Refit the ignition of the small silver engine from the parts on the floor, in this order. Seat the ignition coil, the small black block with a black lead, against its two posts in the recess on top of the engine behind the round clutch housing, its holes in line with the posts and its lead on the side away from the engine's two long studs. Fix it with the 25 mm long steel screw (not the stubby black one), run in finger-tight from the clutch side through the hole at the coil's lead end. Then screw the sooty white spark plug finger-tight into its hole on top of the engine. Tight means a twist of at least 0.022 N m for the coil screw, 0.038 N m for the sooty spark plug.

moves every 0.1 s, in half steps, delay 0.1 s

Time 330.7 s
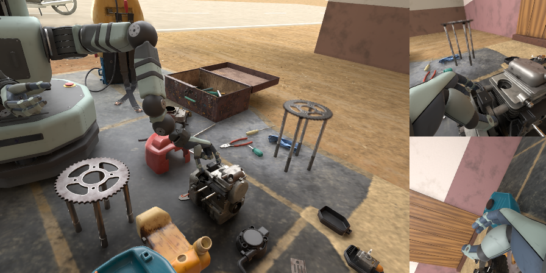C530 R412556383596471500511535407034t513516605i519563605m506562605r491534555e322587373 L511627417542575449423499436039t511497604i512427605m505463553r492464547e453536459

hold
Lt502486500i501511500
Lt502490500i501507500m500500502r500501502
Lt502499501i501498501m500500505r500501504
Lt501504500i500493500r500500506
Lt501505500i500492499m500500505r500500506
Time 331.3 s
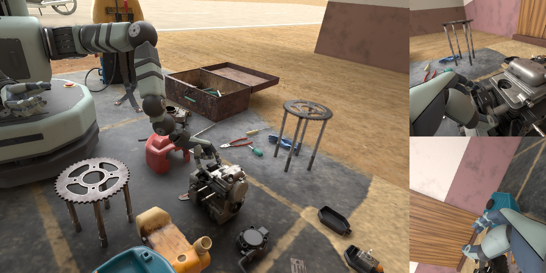C530 R412556383596471500511535407034t513516605i519563605m506562605r491534555e322587373 L511627417542575449423499436042t512498604i512426606m505463556r492465549e453536459

Lt501504500m500500505r500501504
Li500495499r500501503
Li500495499r500501502
L500496500t500499500
L496488506t500499500i501496500
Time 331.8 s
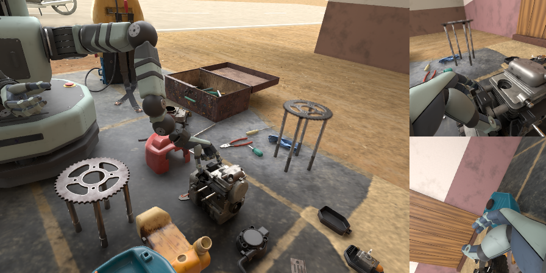C530 R412556383596471500511535407034t513516605i519563605m506562605r491534555e322587373 L511627417542575449423499436049t513503604i512419605m505463562r492466556e452536458

L491478512
L489474513
L489472513
L489472513i500499499
L489472513i500499499
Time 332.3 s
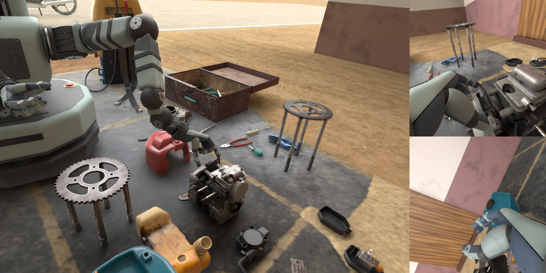C530 R412556383596471500511535407034t513516605i519563605m506562605r491534555e322587373 L508621420542575449423499436049t513502604i513419606m505463562r492466556e453531463

L489474513i500499499
L489478511
L494486506i500501500
Li500502501
hold
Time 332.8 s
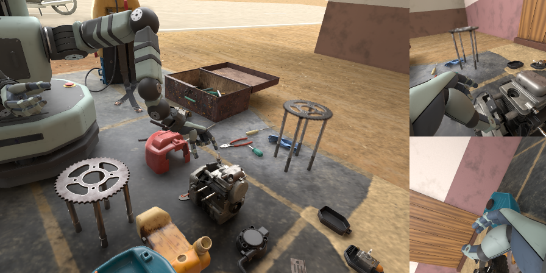C530 R412556383596471500511535407034t513516605i519563605m506562605r491534555e322587373 L506616422542575449423499436049t513502604i513418605m505463562r492466556e453527467

hold
hold
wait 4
L502506500494504498500
L502512500488506495500
L504520500484508493500
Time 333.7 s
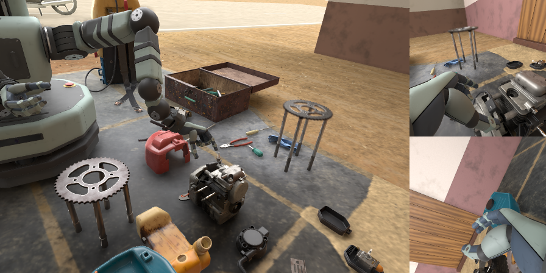C530 R412556383596471500511535407034t513516605i519563605m506562605r491534555e322587373 L507618422542573446422498437048t513502604i513420606m505463562r492466556e453529468

L506526498478512491500
L506530502477512489500
L506528502477512489500
L506524500478510491500
L506518498480508493500
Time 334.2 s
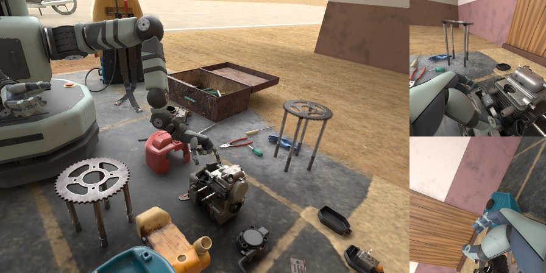C530 R412556383596471500511535407034t513516605i519563605m506562605r491534555e322587373 L508625422541557429416493446048t513502604i513420606m505463562r492466556e456535472

L504512496488506495500
L504508492494504498500
L505504490
L503504490
L505504490
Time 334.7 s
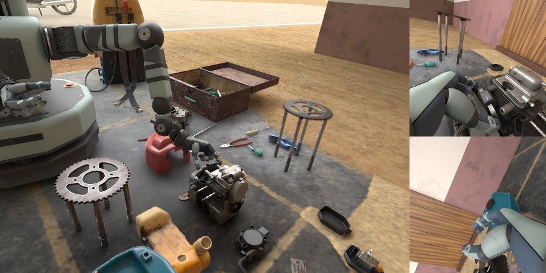C530 R412556383596471500511535407034t513516605i519563605m506562605r491534555e322587373 L510628420540550423414492450048t513502604i513420606m505463562r492466556e456538470

L505504490
hold
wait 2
Lt500498500
L500498500t500494500i500504500
hold
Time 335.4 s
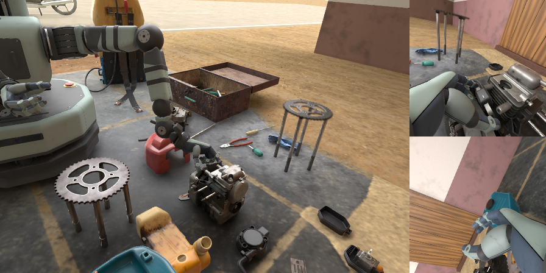C530 R412556383596471500511535407034t513516605i519563605m506562605r491534555e322587373 L510629419540550423414492450047t513501604i513420606m505463562r492466556e456539469

Lt500495500
Lt500495500i500499500
hold
Lt500498500i500503500
Lt500490500i500512500m500500499r500500498
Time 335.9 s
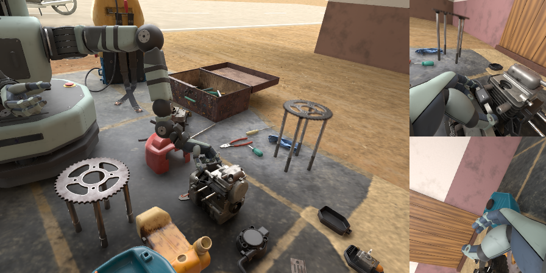C530 R412556383596471500511535407034t513516605i519563605m506562605r491534555e322587373 L510629419540550423414492450040t513495604i513421606m505463562r492466556e456539469

Lt501481499i501521500m500500497
Lt501478498i501522499r500500497
Lt501478497i501523498m500500497
Lt501478497m500500497r500500498
Li502522498r500500498
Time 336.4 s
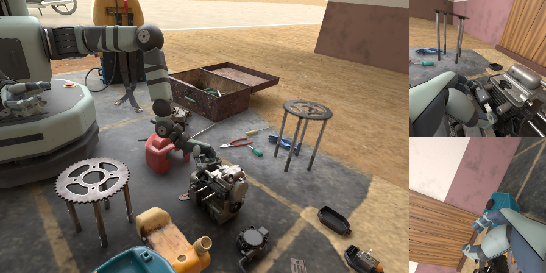C530 R412556383596471500511535407034t513516605i519563605m506562605r491534555e322587373 L511629419540550423414492450037t513493605i512425605m505463558r492466553e456539469

Lm500500497r500500498
hold
Lm500500498r500500498
Lm500500498r500500498
hold
Lm500499498r500499498
hold
L500496500506498502500
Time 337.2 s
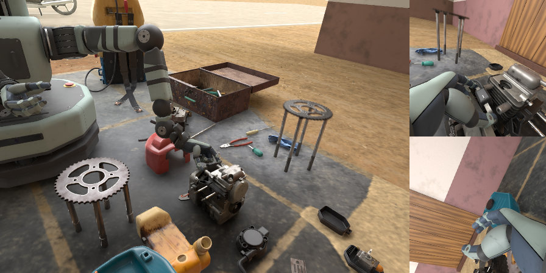C530 R412556383596471500511535407034t513516605i519563605m506562605r491534555e322587373 L511629419540550423414492450038t513493605i513424605m505462553r492465548e456539469

L500494498512496505500
L498490496520492509500r500499499
L498488494525490513500
L498488494529488516500
L500488494531488516500
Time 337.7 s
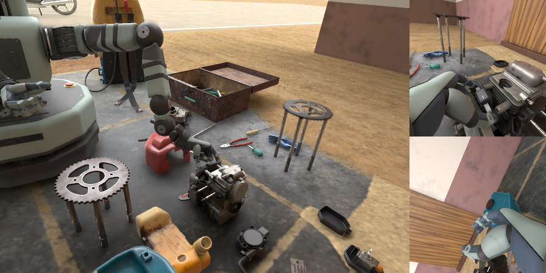C530 R412556383596471500511535407034t513516605i519563605m506562605r491534555e322587373 L510628418539566436418493444038t512493605i513425605m505462553r492464547e455537467

L500488494529490514500
L498488494527490514500
L498490496521492511500
L498492498514494507500
hold
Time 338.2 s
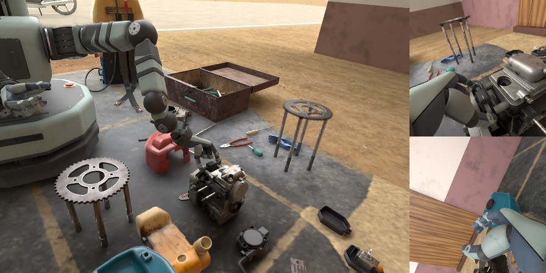C530 R412556383596471500511536407034t513516605i519563605m506562605r491534555e322587373 L510627417535583456423498436038t512493605i513425605m505462553r492464547e452535458

L500496500
L500496498502500500500
hold
hold
hold
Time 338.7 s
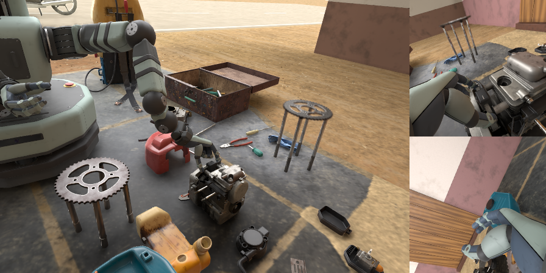C530 R412556383596471500511535407034t513516605i519563605m506562605r491534555e322587373 L510626417534585459424499435038t512493605i513425605m505462553r492464547e452535456

hold
L500500500t502480498i501521499
L500502500t502482498i501519499
L500502498t502483499i501517500
L502500498t502484499i501515500
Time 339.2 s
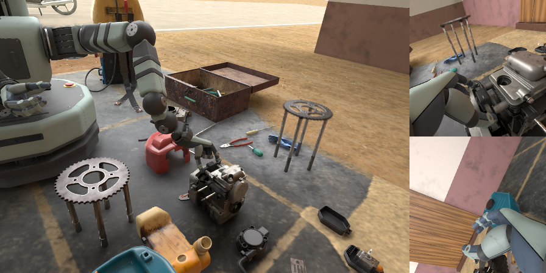C530 R412556383596471500511535407034t513516605i519563605m506562605r491534555e322587373 L510627417534585459424499435038t513494605i512425605m505462553r492464547e451536456

L502500498
L502498498t501485499i501514500
L502498496
Lt501486499i501513500
L502498498
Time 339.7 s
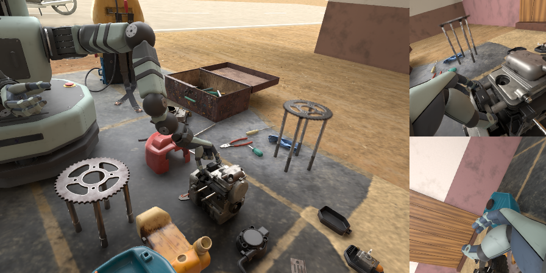C530 R412556383596471500511535407034t513516605i519563605m506562605r491534555e322587373 L511628416534585460424499435039t512494605i512425606m505462553r492464547e451537455

Lt502486499
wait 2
Lt501493500i500506500
Lt500500501i500501500
Lt500501500i500499500
hold
Lt501500500i501499501
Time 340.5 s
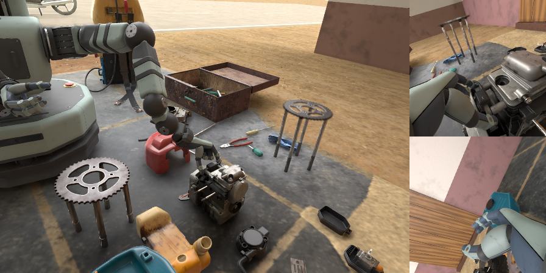C530 R412556383596471500511535407034t513516605i519563605m506562605r491534555e322587373 L511628416534585459424499435041t511496605i511423605m505462553r492464547e451537455

Lt500501500i500499500
Lt500504500i500496500
Li500497500
Lt501504500m500501503r500501503
Li501499500m500500505r500501504
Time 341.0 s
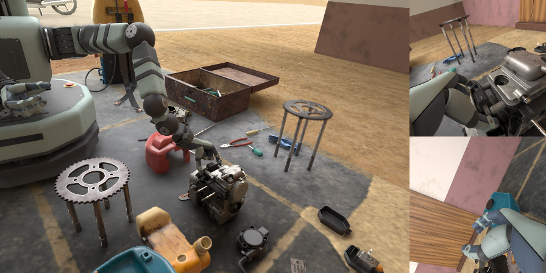C530 R412556383596471500511535407034t513516605i519563605m506562605r491534555e322587373 L511628416534585459424499435047t512500604i512420606m505462553r492464547e451537455

Lm500500505r500501504
Li501499499m500500505r500501505
Li501499499m500501504r500501504
Lm500501504r500501504
Li501498499
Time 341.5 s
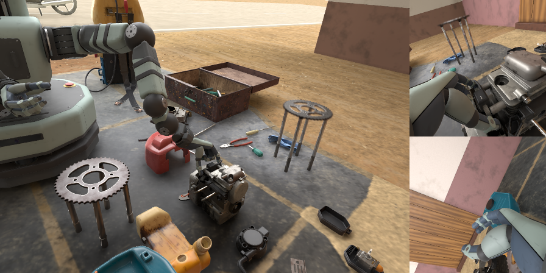C530 R412556383596471500511535407034t513516605i519563605m506562605r491534555e322587373 L511628416534585459424499435048t512502604i513421605m505463561r492466554e451537455

hold
Li500497500
hold
Li500497500
L498496502
L496490506
L494486508
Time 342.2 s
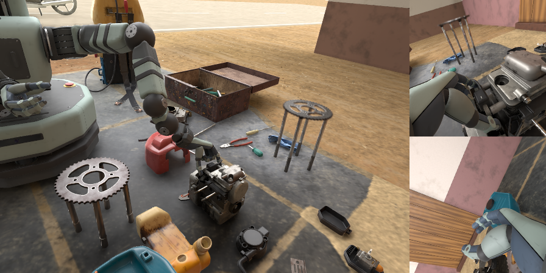C530 R412556383596471500511535407034t513516605i519563605m506562605r491534555e322587373 L510627416534585459424499435048t512502604i513420605m505463562r492466556e451536456

L492488508i499498499
L492488508
L493484510
L493480512i500499500
L491474516
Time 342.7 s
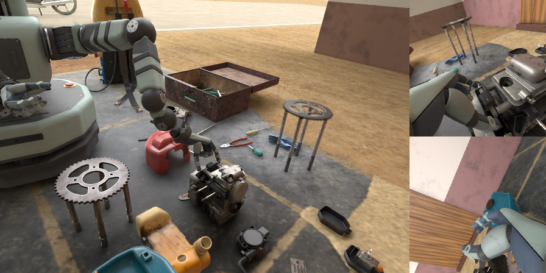C530 R412556383596471500511535407034t513516605i519563605m506562605r491534555e322587373 L509624419534585459424499435049t512502604i512419605m505463562r492466556e452532459

L491470520i500500501
L491470518i500502501
L493478512
hold
hold
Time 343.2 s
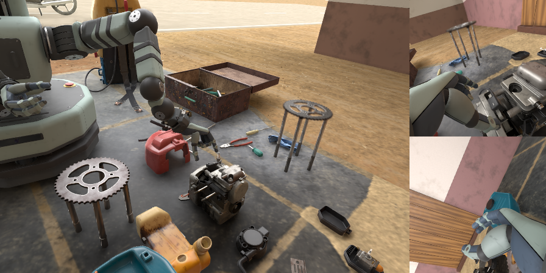C530 R412556383596471500511535407034t513516605i519563605m506562605r491534555e322587373 L507618422534585459424499435048t512502604i512419606m505463562r492466556e452528464

hold
L502498504502506500500t500496500i500502500
L503498510504514498500t500493500i500506500
L507498514506522498500t500490500i500508500
L509498519510528501500t500489500i500510500e507494550
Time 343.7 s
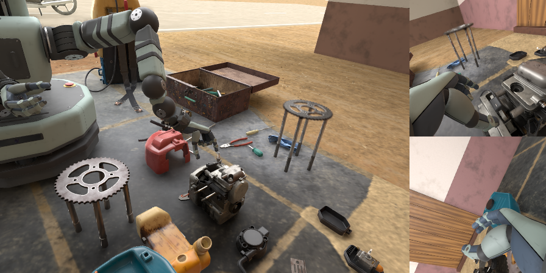C530 R412556383596471500511535407034t513516605i519563605m506562605r491534555e322587373 L508618424531586459418502443039t512496605i512425606m505463562r492466556e453527468

L511498521512532501500t500489500i500510500
L513498523512534499500t500491500i500510500
L513498523512536499500t500491500i500510500
L511500523512536501500t500499500i500503500
L511498521512534501500t501494499i501508498m500500498r500500498
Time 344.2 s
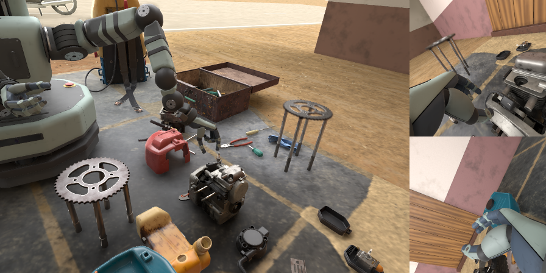C530 R412556383596471500511535407034t513516605i519563605m506562605r491534555e322587373 L511618430518590461404507472019t512482605i512439606m505463562r492466556e454525482

L513498521512534499500t500501500i500503500m500500501r500499500
L513498523512534499500t500501500i500501500m500500501r500500501
L513500523512536501500t500497500i500504500m500500501r500500501
L513500521512536501500t500499500i500501500
L511504521512534499500t500497500i500503500
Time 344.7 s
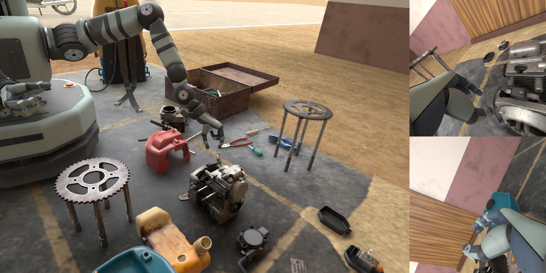C530 R412556383596471500511535407034t513516605i519563605m506562605r491534555e322587373 L514619436506594468401508506015t513480604i513443605m505463562r492466556e453525490

L511510519512534499500t500499500i500498500
L513516517512534501500
L513522515512534499500
L513526513512534499500
L513528513512534501500
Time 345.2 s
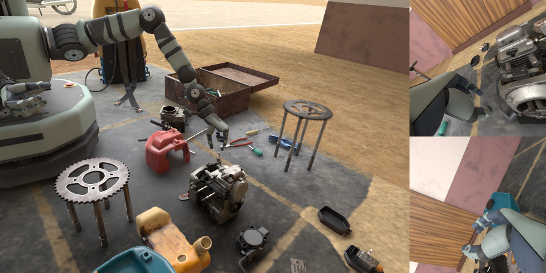C530 R412556383596471500511535407034t513516605i519563605m506562605r491534555e322587373 L517623441498597477407507536015t513480604i513442605m505463562r492466556e454527491

L513530513510534501500
L513534513510534499500
L513534511512532499500
L512538509510530499500
L508542506508524498500
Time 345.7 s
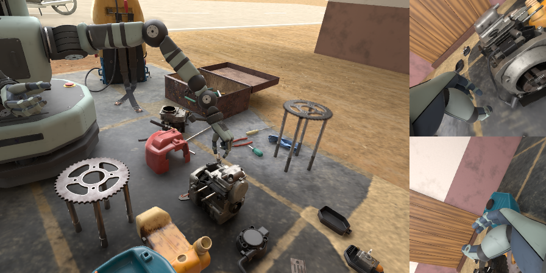C530 R412556383596471500511536407034t513516605i519563605m506562605r491534555e322587373 L521634444493599490425501566015t513480604i513441605m505463562r492466556e458540485

L506548502504514500500
L502550496502506500500
L500548498
L500538498
L500522498
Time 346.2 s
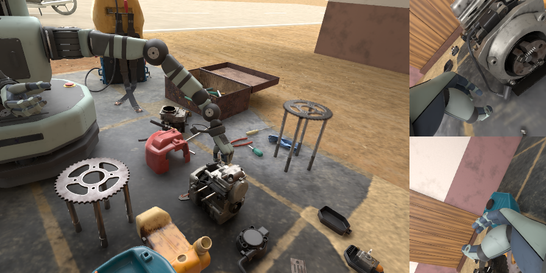C530 R412556383596471500511536407034t513516605i519563605m506562605r491534555e322587373 L522648445492599494429499571015t513480604i513441605m505463562r492466556e458555481

hold
hold
hold
L510504493
L523512485
L525516479
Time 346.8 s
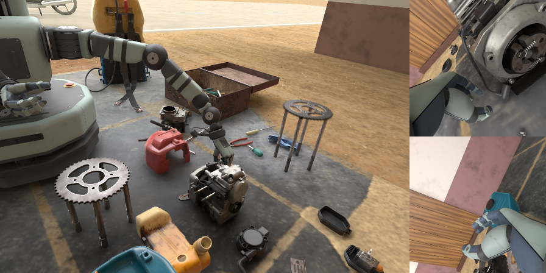C530 R412556383596471500511535407034t513516605i519563605m506562605r491534555e322587373 L524650443492599493429499571015t513480604i513441605m505463562r492466556e457561479

L519514479
L505510482
L495506486
L491502483
L489502487
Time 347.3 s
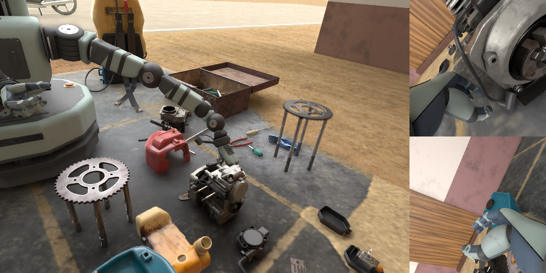C530 R412556383596471500511535407034t513516605i519563605m506562605r491534555e322587373 L526653438492599494429499571015t513480604i513441605m505463562r492466556e455571476

L490498491
L496496498
hold
hold
Lt500499500i500501500
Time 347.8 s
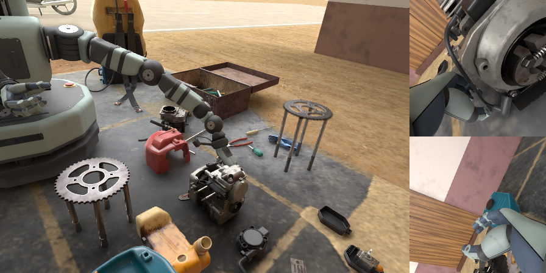C530 R412556383596471500511535407034t513516605i519563605m506562605r491534555e322587373 L525654437492599493429499571015t513479604i513442605m505463562r492466556e455569475

Lt500495500i500504500
hold
Lt500496500i500505500
Lt500496500i500505500
Lt500496500i500505500
Lt500496500i500505500
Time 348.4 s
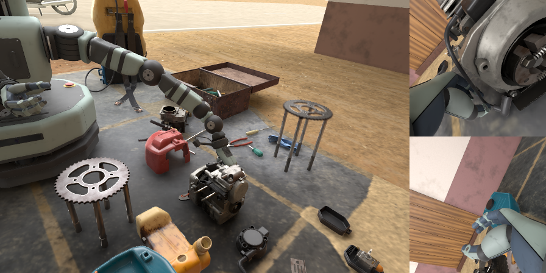C530 R412556383596471500511535407034t513516605i519563605m506562605r491534555e322587373 L525654437492599494429499571005t513473604i513448605m505463562r492466556e455569475

Lt499496500i500505500
Lt500496500i501505500
Lt500496500i501505500
Lt500495500i501506500
Lt500494500i501506499
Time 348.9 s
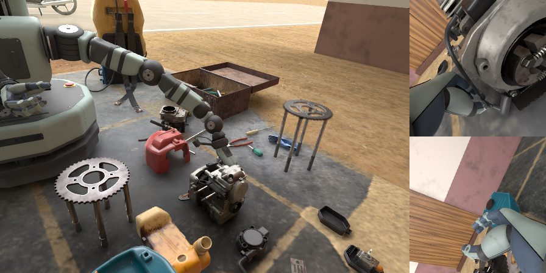C530 R412556383596471500511535407034t513516605i519563605m506562605r491534555e322587373 L525654437492599494429499571000t513470605i514454606m505463562r492466556e455569475

Lt500492499i501507498
Li501504499
Lt500490497i501511497m500500499r500500499
Lt501486495i502516494m500500497r500500497
Lt501483493i503519492
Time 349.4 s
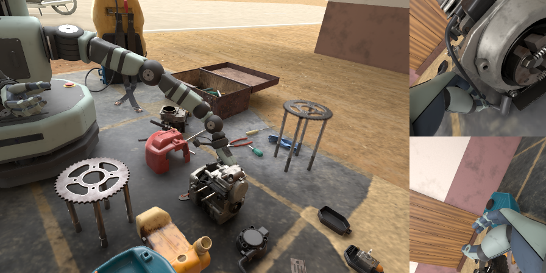C530 R412556383596471500511535407034t513516605i519563605m506562605r491534555e322587373 L525654437492599494429499571000t513469606i513454606m505463561r492466555e455569475

Li503518493m500500497
Lm500500497r500500498
Lr500500498
Lm500500497r500500498
Lr500500498
Lm500500498r500500498
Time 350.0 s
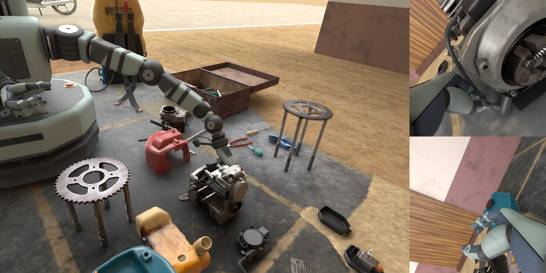C530 R412556383596471500511535407034t513516605i519563605m506562605r491534555e322587373 L525654437492599494429499571000t514470606i516456606m505463556r492466550e455569475

Lm500500498r500500498
Lm500500498r500499498
hold
Lm500499498r500499499
L498496500r500499499
L498488504
L497480510r500499499
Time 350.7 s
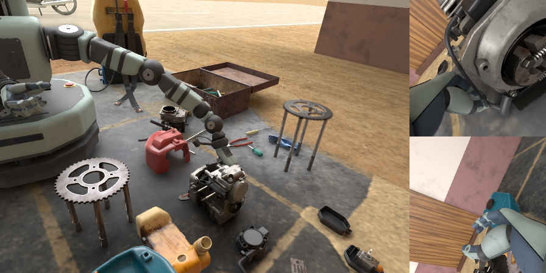C530 R412556383596471500511535407034t513516605i519563605m506562605r491534555e322587373 L525654437492599494429499571000t514470606i516456606m505462552r492465548e455569475

L497474514
L495474514
L495474512
L497476512
L498484506
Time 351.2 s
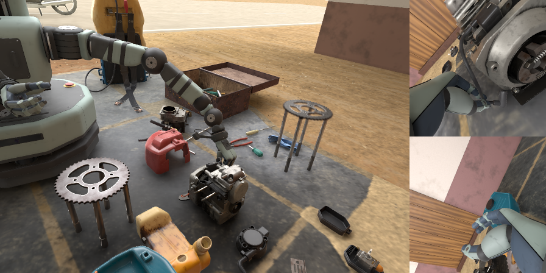C530 R412556383596471500511535407034t513516605i519563605m506562605r491534555e322587373 L524647440492599493429499571000t514469606i516456606m505462552r492464547e458557478

hold
hold
hold
L492480506502496496500
L483460513506492492500
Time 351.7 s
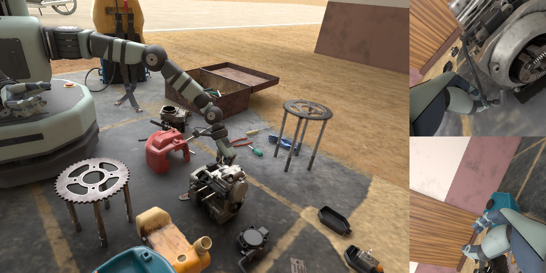C530 R412556383596471500511535407034t513516605i519563605m506562605r491534555e322587373 L524646441493600494428499570000t514469606i516456606m505462552r492464547e458553479

L475438515509488490500
L469428514509486490500e488394507
L466420504505486490500
L464422494500488494500
L465422484498488496500
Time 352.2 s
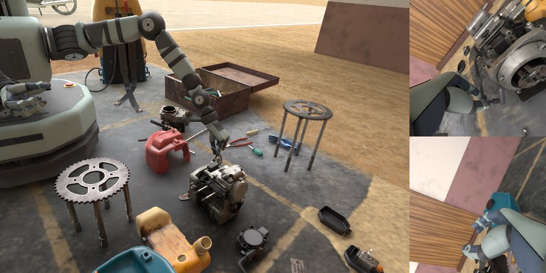C530 R412556383596471500511535407034t513516605i519563605m506562605r491534555e322587373 L516627443502600498421503561000t514469606i516456606m505462552r492464547e454526482

L469424478498488496500
L474424468496490494500
L478428461496490494500
L485432455496490494500
L491434447494490492500
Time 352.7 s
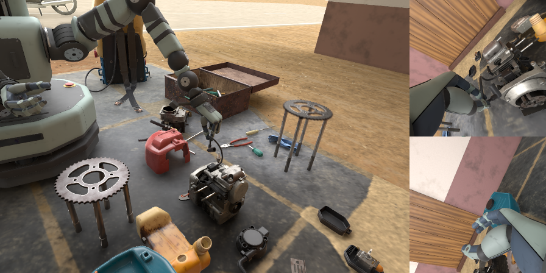C530 R412556383596471500511535407034t513516605i519563605m506562605r491534555e322587373 L509607434508600496415509552000t514469606i516456606m505462552r492464547e446510479

L505446442492490492500
L522456437492490492500
L534466434493490490500
L542476436493490488500
L551496445491490489500
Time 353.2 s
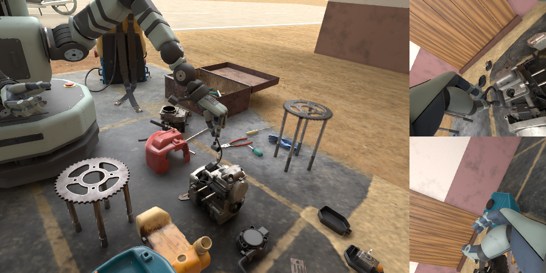C530 R412556383596471500511536407034t513516605i519563605m506562605r491534555e322587373 L516597416517598490412520542000t513470606i516456606m505462552r492464547e444509468

L555514457491490489500
L550522471492492492500
L535516480496496494500
L519508491498498496500
hold
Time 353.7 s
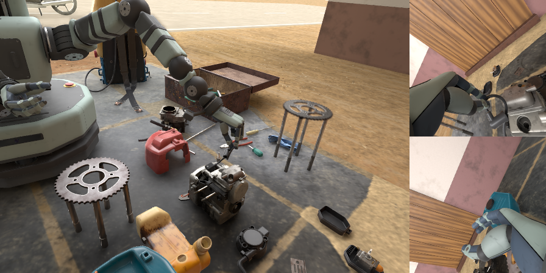C530 R412556383596471500511536407034t513516605i519563605m506562605r491534555e322587373 L527601409524596487411527536000t514469606i516456606m505462552r492464547e447519460

hold
hold
hold
hold
hold
